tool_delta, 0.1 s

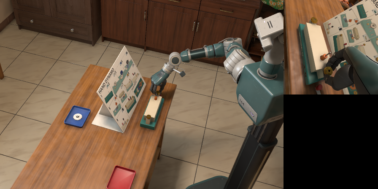R 175 1389 1439, -1 100 1, -84 0 -54, 18, tips 16 31 124, 23 64 125, 6 63 125, -10 41 57, -22 41 52. Base. Camera 1481, 4 70 71, 100 -6 0

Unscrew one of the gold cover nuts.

R500500496499500496485t499508498i499494499m500496498r500500500l500500500 B500500500
